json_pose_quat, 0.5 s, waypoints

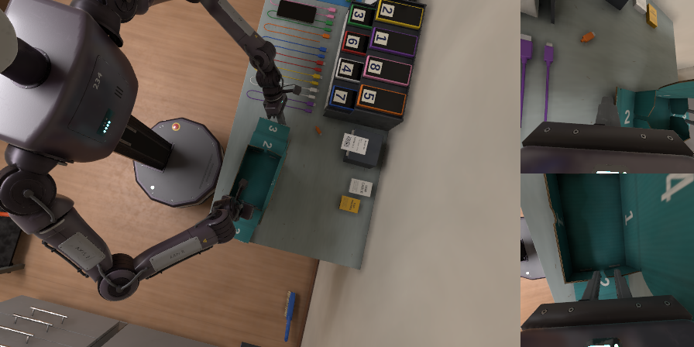R 488 -106 67, 19 17 -97, 98 -4 19, 25. L 519 226 44, 45 -46 -77, -1 -86 51, 0. Base. Camera 551 -105 1246, -4 11 -99, 94 33 -1
{"right": {"position": [0.488, -0.106, 0.067], "rotation": [0.008, 0.708, 0.694, 0.128], "gripper": 0.025}, "left": {"position": [0.519, 0.226, 0.044], "rotation": [0.256, 0.938, 0.055, 0.225], "gripper": 0.000}, "base": [0.000, 0.000, 0.000]}

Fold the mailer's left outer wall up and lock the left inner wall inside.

{"right": {"position": [0.486, -0.107, 0.061], "rotation": [0.005, 0.708, 0.695, 0.125], "gripper": 0.026}, "left": {"position": [0.518, 0.179, 0.071], "rotation": [0.253, 0.935, 0.056, 0.244], "gripper": 0.016}}
